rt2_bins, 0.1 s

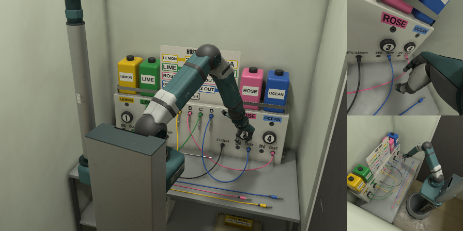R 615 -195 211, 4 18 -98, 81 -59 -8, 27, tips 15 18 124, 15 76 126, 6 43 74. Base. Camera -816 -519 1072, 80 39 -45, 45 -90 1

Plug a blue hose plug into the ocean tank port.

0 120 115 119 112 129 142 184 128 128 128 128 128 128 128 128 128 128 128 128
